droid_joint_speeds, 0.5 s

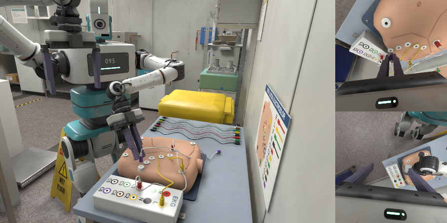R joints -22 136 48 107 135 -91 46, 370 -239 373, 0 0 -100, 0 100 0, 128. L joints 88 -2 -100 94 52 -86 102, 490 -87 121, 57 0 -82, -1 100 0, 14. Torso joints 377. Base. Camera 1048 -482 538, -68 65 -34, 68 73 3

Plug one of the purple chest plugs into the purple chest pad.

[0.00, 0.00, 0.00, 0.01, -0.01, 0.01, 0.00, 0.00, -0.04, -0.01, -0.07, -0.02, -0.04, 0.06, 0.04, 1.00, 0.004, 0.000, 0.000, 0.000]
